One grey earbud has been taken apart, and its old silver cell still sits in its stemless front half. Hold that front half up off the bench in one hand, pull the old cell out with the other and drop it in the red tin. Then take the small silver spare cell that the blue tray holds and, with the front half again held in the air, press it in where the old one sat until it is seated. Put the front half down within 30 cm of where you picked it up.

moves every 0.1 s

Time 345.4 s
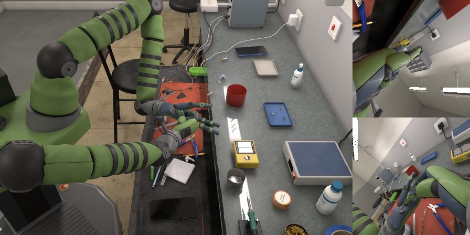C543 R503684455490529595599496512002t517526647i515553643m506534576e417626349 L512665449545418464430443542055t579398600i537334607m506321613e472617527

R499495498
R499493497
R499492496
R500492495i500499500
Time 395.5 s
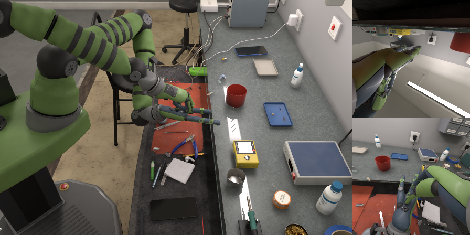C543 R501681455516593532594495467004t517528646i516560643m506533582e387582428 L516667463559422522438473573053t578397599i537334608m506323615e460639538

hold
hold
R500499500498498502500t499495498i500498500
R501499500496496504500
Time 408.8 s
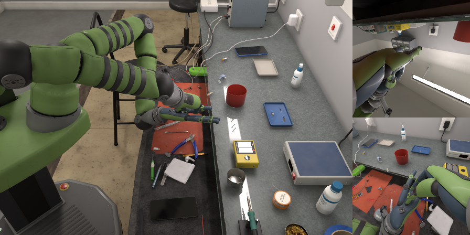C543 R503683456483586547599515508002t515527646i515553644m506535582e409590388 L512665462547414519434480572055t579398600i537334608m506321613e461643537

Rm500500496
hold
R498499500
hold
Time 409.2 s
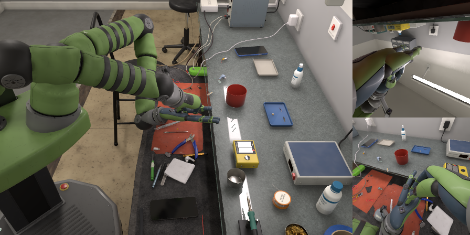C543 R503683456483586547599515508002t516527646i515554644m506536581e409590388 L512665462547414519434480572054t578397599i537334608m506321613e461643537

R498498500i500497499m501499496
R498496500
R498495500 Lt501501501
R499494500t499502500m500499497
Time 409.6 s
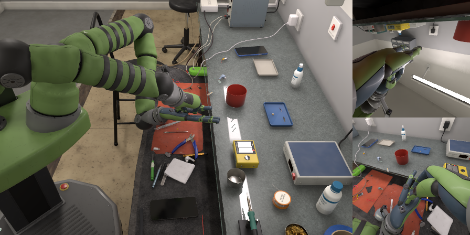C543 R502682456483586547598515508002t516527646i515553644m507535580e409590388 L513665462547414519434480572055t579398600i537334608m506321613e461642537

R499493501
Lt499500500
Rt499503500
Rt499502500
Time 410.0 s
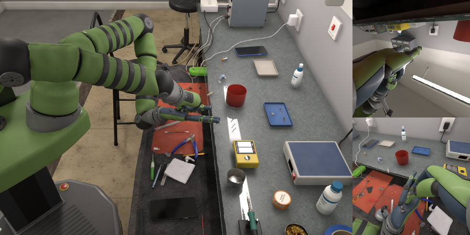C543 R503681456483586547599515508000t516529646i515551644m506535579e409589389 L513665462547413518434480572055t578398600i537334608m506321613e461642537

Ri500499500
Rm500499502
Rt499504499i500496500
Ri500496500
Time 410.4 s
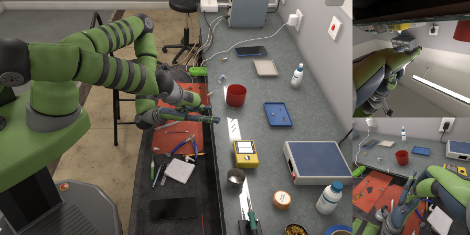C543 R503681456483586547599515508000t516530646i515549644m506534581e409589389 L513665462547413518434480572055t578398600i537334608m506321613e461642537

R499499501496501500500t499505499i500495500 L499499501499500500500
R499498502492502500500t499501500i500499499m500499499
R498498505485502500500m500499497 L499500502497500501500
R498498508480503500500i500499499 L499500503496500501500
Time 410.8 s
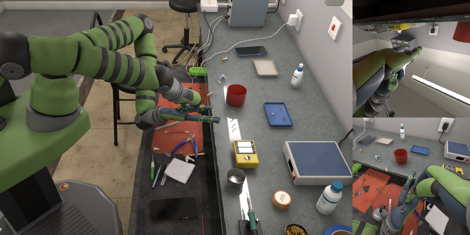C543 R503681456483590540599516505000t516530646i515547643m506534581e407588394 L513665463547414520434481573055t578398600i537334608m506321613e461643537

R498498509476503500500m500499497 L499500503494500501500
R499497510475504499500t499502500m500499497 L499499503494500501500
R499497509475503499500 L499499502494500501500
R499498509477503498500 L499499502495500501500
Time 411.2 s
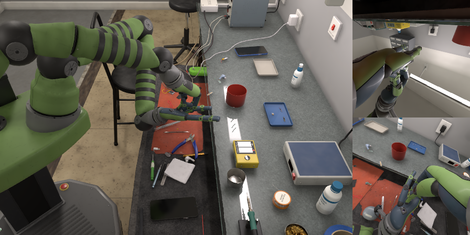C543 R503681458484597516599517497000t516530646i515547643m506534580e402591412 L513665464548416525434485574055t578398600i537334608m506321613e461644537

R498499506483502499500i500501500
Rt499501500
Ri500501500m500500499
Rt500499500m500499500
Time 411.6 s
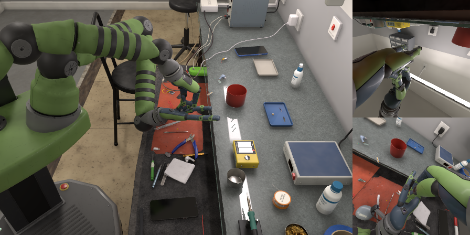C543 R503681458484599505599516494000t516530646i515548643m506534580e400596420 L513665464548417527434486574055t578398600i537334608m506321613e461645537

R499499500t500498500i500501500m500499500
R499499500t500497500i500502500m500500499 L499499500
Rt500497500i500503500m500500499
Rt499494500i500508500
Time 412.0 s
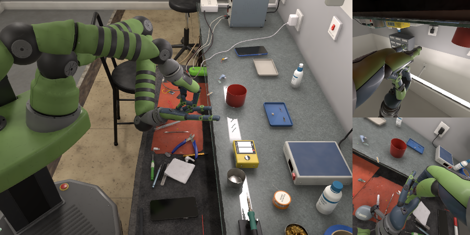C543 R503681459484599505599516494000t517528646i516550643m506534580e400596420 L513665464548417527434486574055t578398600i537334608m506321613e460645537

Ri500508500m500499500
Rt498497500
Ri499503501
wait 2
Rm500500501
hold
Rt499500499
hold
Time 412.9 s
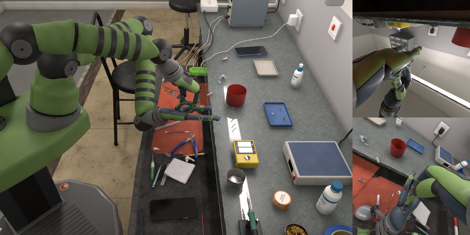C543 R503681459484599505599516494005t516525647i515558644m506533582e400596420 L513665464548417527434486574055t578398600i537334608m506321613e460645537

Rt499499499
Rt499497499i500501500
R497499500t499496499
R495498499
R494499498502500499500
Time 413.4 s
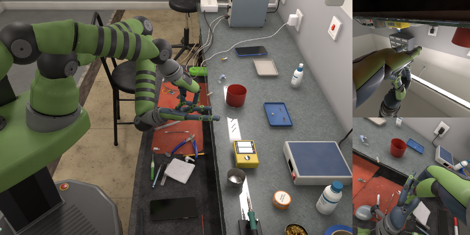C543 R502681459484599505599516494004t516527646i515559644m506533582e400595420 L513665464548417527434486574055t578398600i537334608m506321613e460645537

R495500496505501499500
R496502495507501499500
R498503494508501500500
R498502495
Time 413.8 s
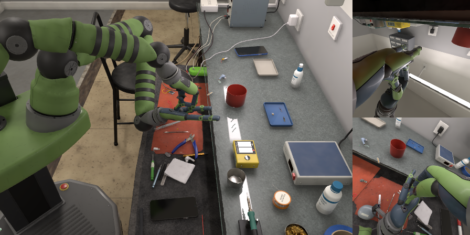C543 R501681458485598511599515494004t516527646i515559644m506533582e400592418 L513665464548417527434486574055t578398600i537334608m506321613e460645537

hold
R499501498
R499500499
hold
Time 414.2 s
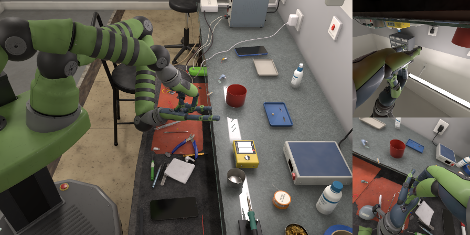C543 R501682457485598514599516494004t516527646i515558644m506533582e400591416 L513665464548417527434486574055t578398600i537334608m506321613e460645537

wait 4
R498499498t499503498i500497499
Rt499505498i500495500
Rt499505498i500495500
R499499499t499500499i500499500
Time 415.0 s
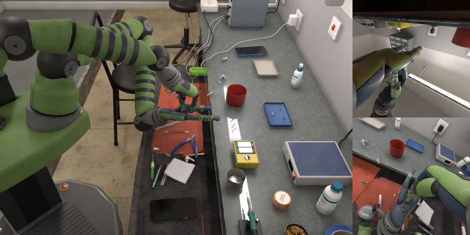C543 R501682457485598514599516494000t517533646i515557645m506534582e400590416 L513665464548417527434486574055t578398600i537334608m506321613e461645537

Rt498500499i500497498m500500497
hold
Rm500500496
Rt498500500i500498499m501500496
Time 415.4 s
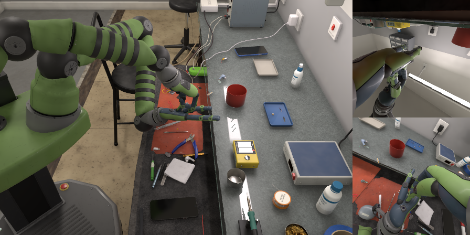C543 R501682457485598514599516494000t517534646i515556643m506534581e400591416 L513665464548417527434486574055t578398600i537334608m506321613e461645537

Rm501500496 Lt500499500
Rm501500496
hold
Lt501500500
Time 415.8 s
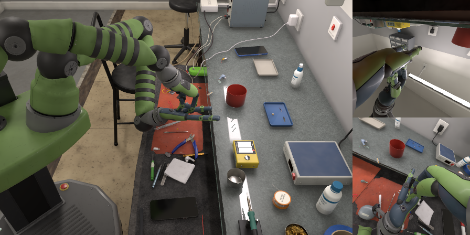C543 R501682457485598514599516494000t517533646i515556643m507534579e400591416 L513665464548417527434486574055t579397600i537334608m506321613e461645537

hold
Ri500498499m500500496
R499499500
R499498500 Lt501501500
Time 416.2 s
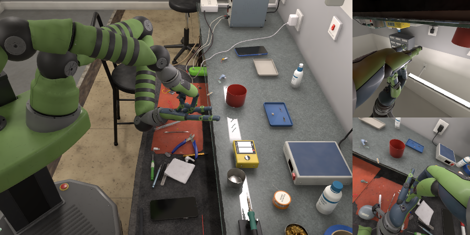C543 R501682457485598514599516494000t517533646i515556643m507534579e400590416 L513665464548417527434486574055t580398600i537334608m506321613e461645537

R499496499m500500496 Lt499500500
R499495499 Lt500500499
R499494498t499503500i501497500 Lt499500499
R499494498 Lt499500500
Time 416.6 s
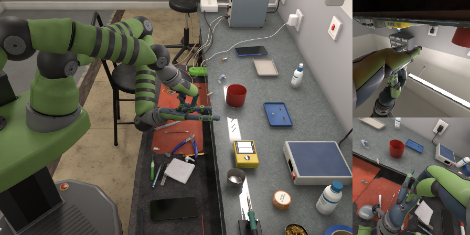C543 R501681457485598514599516494000t516533646i515556643m506534578e400590416 L513665464548417527434486574055t579398599i537334608m506321613e461645537

hold
Ri500496499m500500496
hold
hold
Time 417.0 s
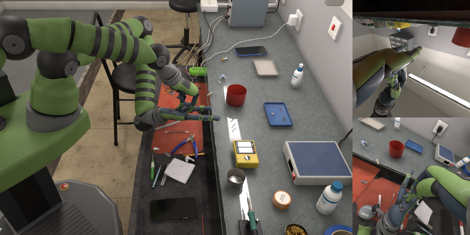C543 R501680456485598514599516494000t516534646i516555644m506534576e400590415 L513665464548417527434486574055t578398600i537334608m506321613e460645537

hold
hold
hold
R498499499503500499500 L499499498503500499500
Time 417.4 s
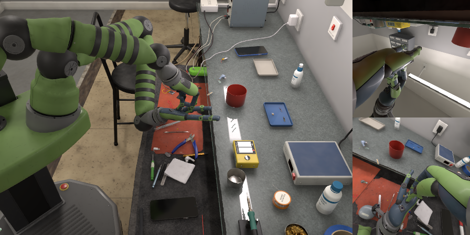C543 R501680456485598514599516494000t516533646i516555644m506534576e400590415 L513665464548417527434486574055t578398600i537334608m506321613e460645537

R498500498506500498500 L498498497506500499500
R498501496512500498500 L498497494511500498500
R498502494516500497500 L497496492515500497500
R498502493519500497500 L497496490519500496500
